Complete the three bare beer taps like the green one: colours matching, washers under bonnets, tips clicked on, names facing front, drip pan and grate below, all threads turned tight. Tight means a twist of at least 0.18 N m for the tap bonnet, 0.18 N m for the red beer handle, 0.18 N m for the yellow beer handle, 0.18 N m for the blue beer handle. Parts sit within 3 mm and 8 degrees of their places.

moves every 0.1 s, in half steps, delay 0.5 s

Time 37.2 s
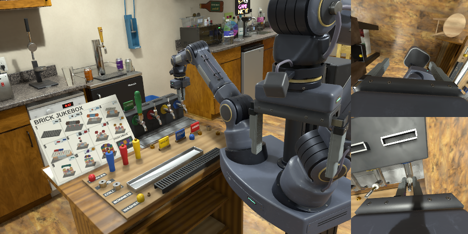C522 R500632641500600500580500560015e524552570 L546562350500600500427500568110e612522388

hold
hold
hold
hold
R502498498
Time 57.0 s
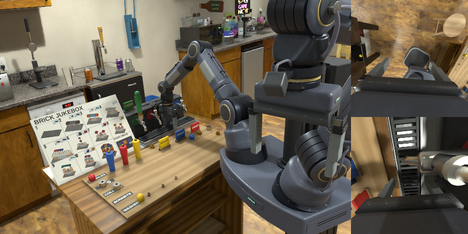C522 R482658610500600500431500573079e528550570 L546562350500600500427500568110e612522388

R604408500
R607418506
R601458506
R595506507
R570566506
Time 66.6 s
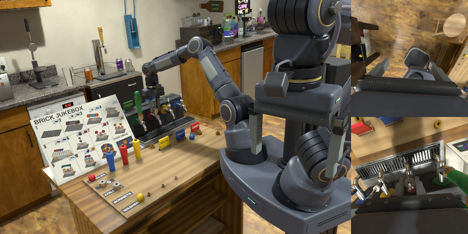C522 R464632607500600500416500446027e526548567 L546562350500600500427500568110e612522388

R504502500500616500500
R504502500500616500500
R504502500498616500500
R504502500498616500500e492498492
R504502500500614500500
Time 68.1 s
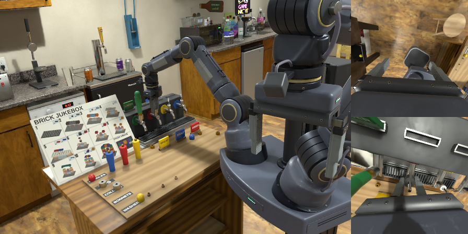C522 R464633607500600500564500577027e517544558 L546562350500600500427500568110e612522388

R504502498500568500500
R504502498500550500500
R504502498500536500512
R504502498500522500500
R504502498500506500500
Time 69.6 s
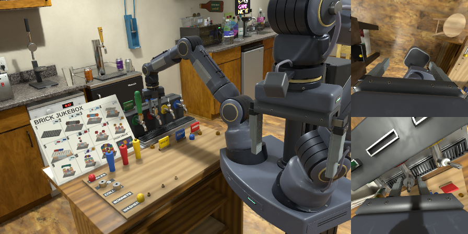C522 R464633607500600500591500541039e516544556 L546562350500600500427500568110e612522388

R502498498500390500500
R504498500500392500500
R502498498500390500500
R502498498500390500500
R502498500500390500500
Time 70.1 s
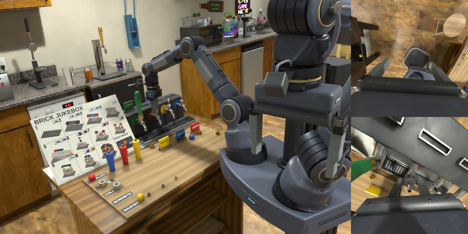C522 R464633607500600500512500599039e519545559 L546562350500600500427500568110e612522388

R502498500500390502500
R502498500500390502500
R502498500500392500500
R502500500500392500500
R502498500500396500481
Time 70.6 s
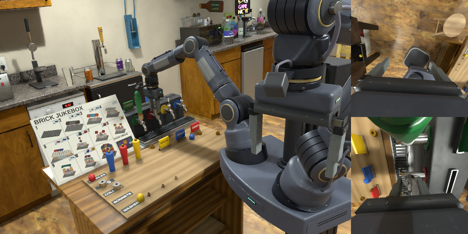C522 R464633607501600500422500562039e522546563 L546562350500600500427500568110e612522388

R502498498500432500500
R502498498500470500500
R502498498500492500500
hold
hold
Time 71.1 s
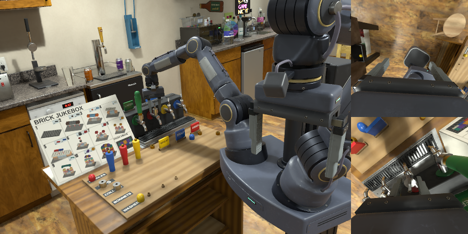C522 R464633607500600500409500458039e525547566 L546562350500600500427500568110e612522388

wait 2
R504498500500546500500e500500500
R504498500500590500500
R504498500500608500500
R504498500500610500500
R504498500500612500500
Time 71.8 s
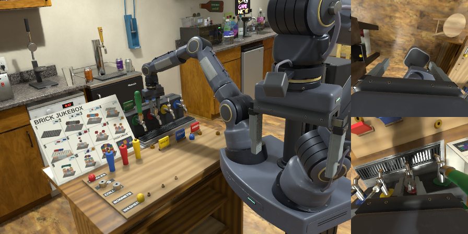C522 R464633607500600500416500446028e526548567 L546562350500600500427500568110e612522388

R504498500500612500500
R504498500500608500500
R504498500500610500500
R504498498500610500500
R504498498500610500500
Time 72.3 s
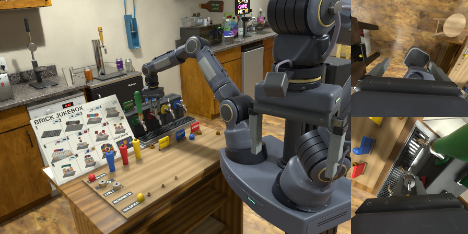C522 R464633607500600500407500536028e523546564 L546562350500600500427500568110e612522388

R504498498500612500500
R504498498500608500500e492498492
R504498498500610500500
R504498498500610500500
R504498498498612500500
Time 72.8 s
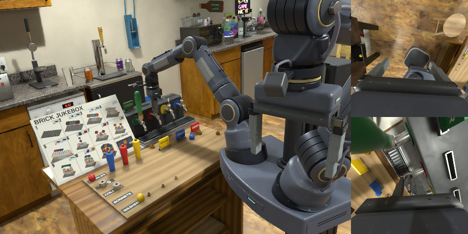C522 R464633607500600500482500598027e520545560 L546562350500600500427500568110e612522388

R504498498498610500500
R504498498500610500500
R504498498500610500500
R504498498498610500500
R504498498498602500512
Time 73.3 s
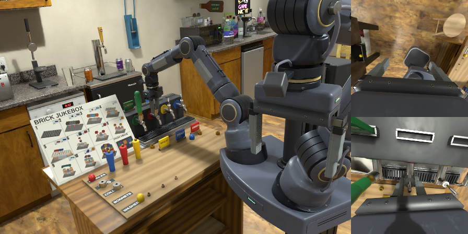C522 R464633607500600500574500567027e517544558 L546562350500600500427500568110e612522388

R504498498500570500500
R504498498500524500500
R504498498500464500500
R502496500500416500500
R502496500500394500500e517502517
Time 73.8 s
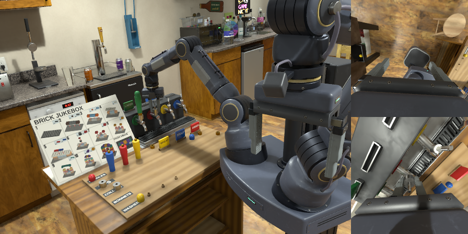C522 R464633607500600500597500474027e513544554 L546562350500600500427500568110e612522388

R502498500500390500500
R502498500500390500500
R502498500500388500500
R502498500500388500500
R502498498500390500500
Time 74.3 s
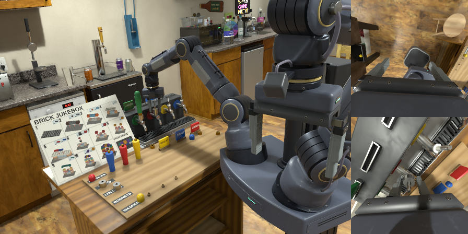C522 R464633607500600500599500512039e515544556 L546562350500600500427500568110e612522388

R502498498500392500500
R502498500500388500500
R502500500500388500500
R502500500500392500500
R502498498500392500500
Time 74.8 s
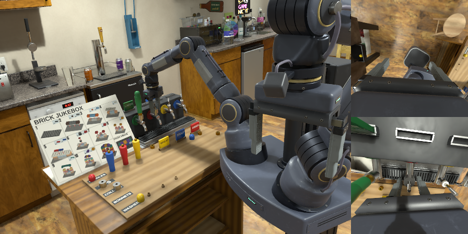C522 R464633607500600500551500586039e518544558 L546562350500600500427500568110e612522388

R502498498500390500500e517506517
R502498500500390500500
R504498500500392500500
R502498500500390500500
R502498500500388500500
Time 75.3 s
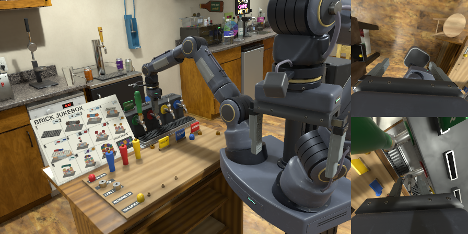C522 R464633607500600500444500583039e521545562 L546562350500600500427500568110e612522388

R502498500500392500500
R502498498500400500481
R502498498500434500500
R502498498500468500500
R502498500500490500500
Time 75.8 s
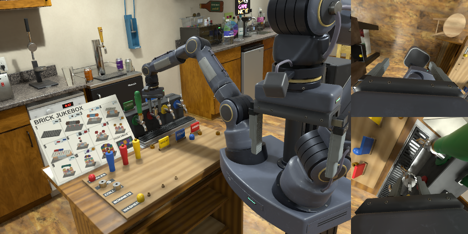C522 R464633607500600500400500505039e524547565 L546562350500600500427500568110e612522388

hold
hold
hold
hold
R502498500500546502500
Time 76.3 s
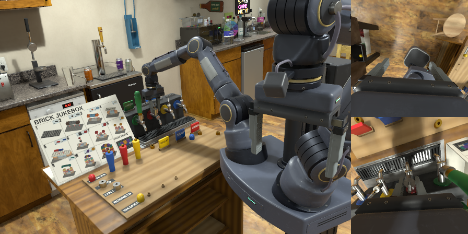C522 R464633607500600500416500446029e526548567 L546562350500600500427500568110e612522388

R502498500500592502500
R502498500500610500500
R502498500500610500500
R504498500500610500500
R504498500500610500500e494496492
R504498500500610500500
R504498500500612500500
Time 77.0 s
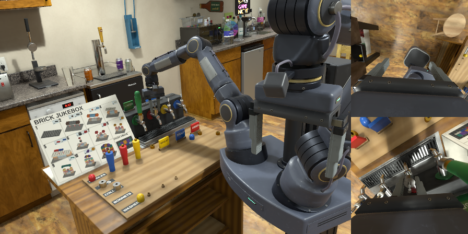C522 R464633607500600500403500476028e525547566 L546562350500600500427500568110e612522388

R504498500500610500500
R504498500500610500500
R506498500500610500500
R506498500500608500500
R504498498500610500500
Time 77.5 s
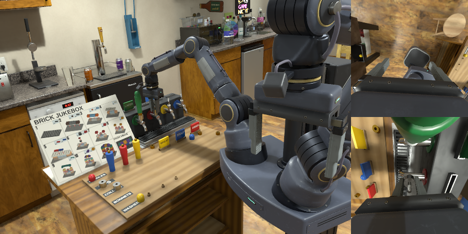C522 R464633607500600500429500570028e522546563 L546562350500600500427500568110e612522388

R502498498500610500500
R502498500500610500500
R504498500500610500500
R504498500500610500500e492500492
R504498500500612500500
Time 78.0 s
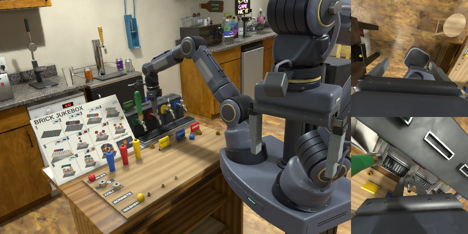C522 R464633607500600500532500595027e518544559 L546562350500600500427500568110e612522388

R504498500500608500500
R504498500500602500512
R504496500500568500500
R504496500500524500500
R502498498500464500500
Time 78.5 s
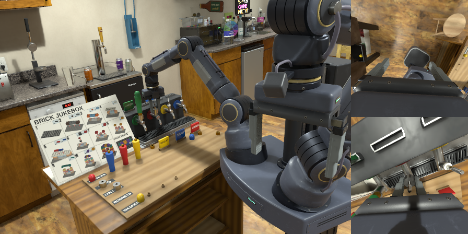C522 R464633607500600500595500531027e516544556 L546562350500600500427500568110e612522388

R502498498500416500500
R502498500500394500500
R502498500498390500500
R502498500500390500500
R502498500500390500500
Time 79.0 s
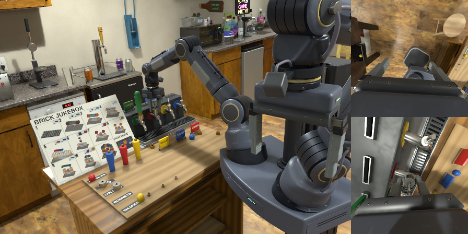C522 R464633607500600500594500466039e514544554 L546562350500600500427500568110e612522388

R502498498500390500500
R502500498500390500500e517502517
R502498500500392500500
R502498500500390500500
R502498498500388500500
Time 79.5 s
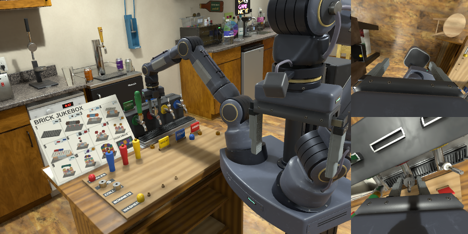C522 R464633607500600500581500559039e517544557 L546562350500600500427500568110e612522388

R502498500500390500500
R502498500500392500500
R502498500500390500500
R504498500500392500500
R502498500500390500500
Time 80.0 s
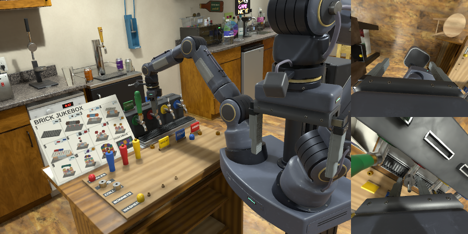C522 R464633607500600500491500600039e520545561 L546562350500600500427500568110e612522388

R502498500500390500500
R502498498500390502500
R502498498500390502500e517508517
R502498500500398500481
R502498500500434500500
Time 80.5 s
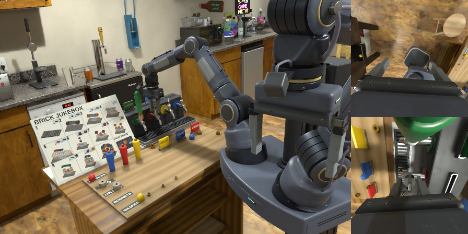C522 R464633607500600500416500554039e523546563 L546562350500600500427500568110e612522388

R502498500500470500500
R502498498500490500500
R502498498
hold
hold
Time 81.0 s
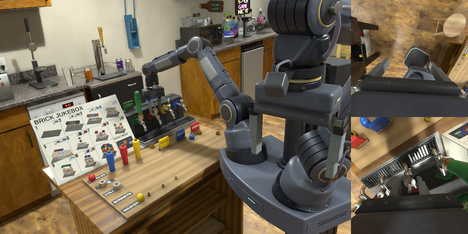C522 R464633607500600500412500452039e526548567 L546562350500600500427500568110e612522388

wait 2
R504498500500546500500
R504498500500592500500
R504498500500608500500
R504498500500608500500
R504498500500612500500
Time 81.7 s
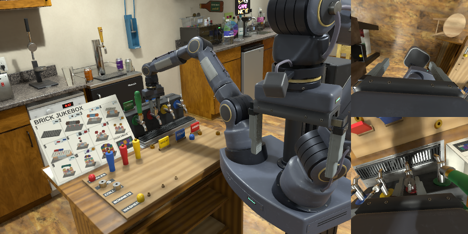C522 R464633607500600500416500446028e526548567 L546562350500600500427500568110e612522388

R504498500500612500500
R504498500500612500500
R504498500500610500500
R504498500500612500500
R504498500500610500500
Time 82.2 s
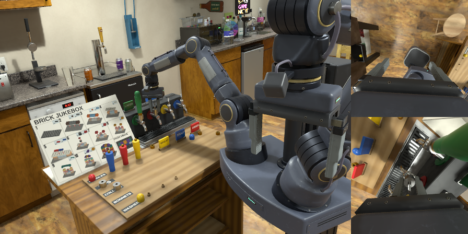C522 R464633607500600500403500525028e524546565 L546562350500600500427500568110e612522388

R504498500500608500500e492498492
R504498498500608500500
R504498498500610500500
R502498500500608500500
R502498500500608500500
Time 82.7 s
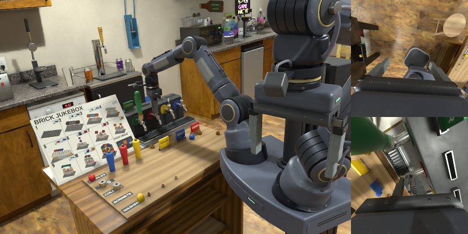C522 R464633607500600500482500598028e520545560 L546562350500600500427500568110e612522388

R502498500500610500500
R502498500500612500500
R504498500500610500500
R504498500500610500500
R504496500500602500512
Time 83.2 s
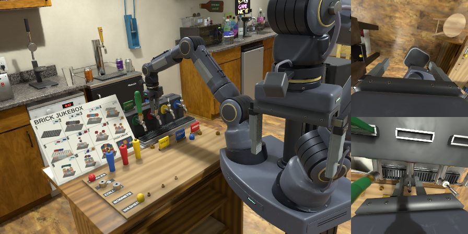C522 R464633607500600500567500574027e518544558 L546562350500600500427500568110e612522388

R504496500500570500500e498500498
R504496500500524500500
R504496500500464500500
R500498498500418500500
R502500500500396500500
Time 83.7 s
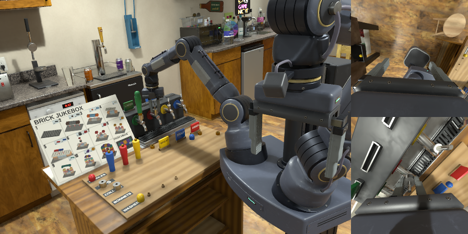C522 R464633607500600500598500482027e514544554 L546562350500600500427500568110e612522388

R502498500500392500500
R502498500500394500500
R502498498500394500500
R502498498500392500500
R502498500500392500500
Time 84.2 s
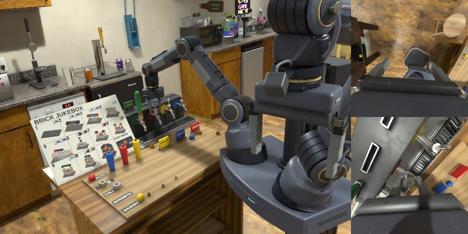C522 R464633607500600500600500500039e515544555 L546562350500600500427500568110e612522388

R502498500500394500500
R502498500500394500500
R502498498500394500500
R502498498500392500500
R502500500500394500500
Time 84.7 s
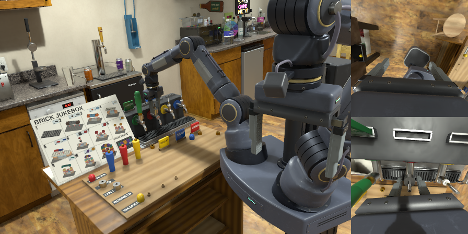C522 R464633607500600500546500589039e518544558 L546562350500600500427500568110e612522388

R502500500500392500500e515508517
R502498500500392500500
R504496500500392500500
R502498498500394500500
R502498498500400500477
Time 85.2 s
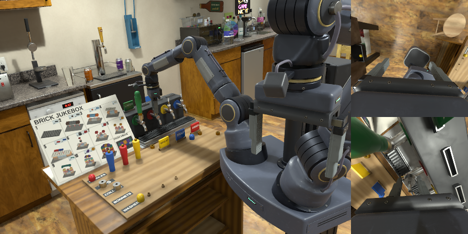C522 R464633607500600500460500592039e520545561 L546562350500600500427500568110e612522388

R502498500500432500500
R502498500500470500500
R502498500500492500500
hold
R504498500500500500500
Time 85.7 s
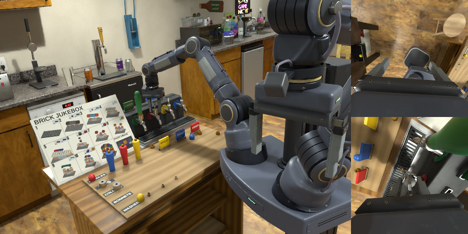C522 R464633607500600500400500509039e524547565 L546562350500600500427500568110e612522388

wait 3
R504498500500546500500
R504498500500594500500
R504498500500612500500
R504498500500614500500
R504498500500614500500
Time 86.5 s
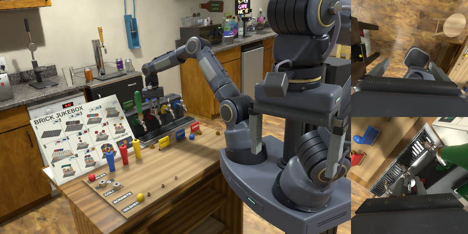C522 R464633607500600500400500495029e525547565 L546562350500600500427500568110e612522388

R504498500500614500500e492496492
R504498500500616500500
R504498500500614500500
R504498498500614500500
R504498498500608500500
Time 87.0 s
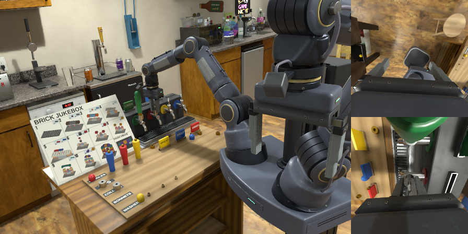C522 R464633607500600500430500572029e522546563 L546562350500600500427500568110e612522388

R504498498500580500500
R504496498500548500500
R504496498500532500500
R504496498500528500500
R504496498500528500500
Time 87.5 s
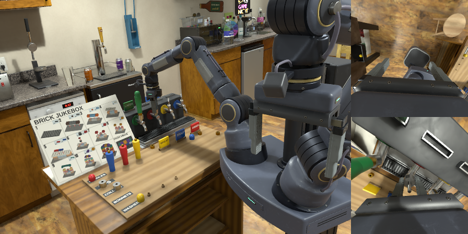C522 R464633607500600500536500593029e519544559 L546562350500600500427500568110e612522388

R504496498500530500500
R504496498500530500500
R504496498500528500500
R504496498500528500500
R504496498500528500500
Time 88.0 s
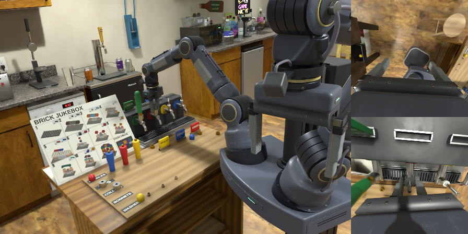C522 R464633607500600500563500577029e518544558 L546562350500600500427500568110e612522388

R504496498500530500500
R504496498500530500500
R504496498500528500500
R504496498500528500500
R504496498500530500500
